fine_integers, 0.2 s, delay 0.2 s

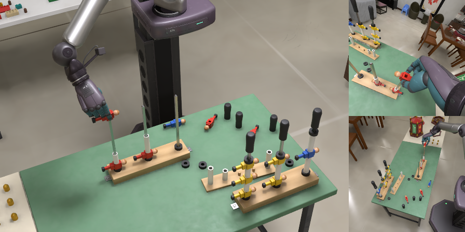R 510 -422 301, 0 31 -95, 100 -1 0, 7, tips 15 32 124, 15 63 125, 7 45 63, -10 42 56, -22 42 51. Base. Camera 1781 -709 1464, -68 28 -68, 41 91 -4
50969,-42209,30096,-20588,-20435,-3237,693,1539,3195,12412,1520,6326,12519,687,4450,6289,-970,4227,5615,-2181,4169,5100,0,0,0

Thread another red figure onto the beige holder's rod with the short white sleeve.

51007,-42208,19773,-20586,-20436,-3237,0,1728,4872,11838,1733,4732,12000,685,4456,6287,-981,4157,5692,-2146,4172,5089,12,-14,0
